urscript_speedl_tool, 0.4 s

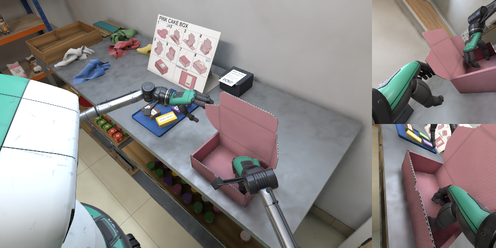R 106 690 412, -1 100 9, -5 -9 100, 46, tips 14 17 124, 21 78 125, 4 78 126, -12 78 121, -28 80 109. L 3 597 634, 64 75 -17, -72 67 19, 62, tips 15 -8 124, 21 -86 125, 4 -86 125, -12 -86 121, -28 -88 110. Base. Camera 1510, -7 71 70, 99 10 0

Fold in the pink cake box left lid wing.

speedl(in_tool([0.000, 0.000, 0.000, 0.00, 0.00, 0.00]), a=5) # right
rq_move(130) # right
set_thumb([0.000, 0.000, 0.000]) # right
set_index([0.000, 0.000, 0.000]) # right
set_middle([0.000, 0.000, 0.000]) # right
set_ring([0.000, 0.000, 0.000]) # right
set_little([0.000, 0.000, 0.000]) # right
speedl(in_tool([0.107, -0.004, 0.002, 0.00, 0.00, 0.00]), a=5) # left
rq_move(89) # left
set_thumb([0.000, 0.000, 0.000]) # left
set_index([0.000, 0.000, 0.000]) # left
set_middle([0.000, 0.000, 0.000]) # left
set_ring([0.000, 0.000, 0.000]) # left
set_little([0.000, 0.000, 0.000]) # left
set_base([0.000, 0.000, 0.000])
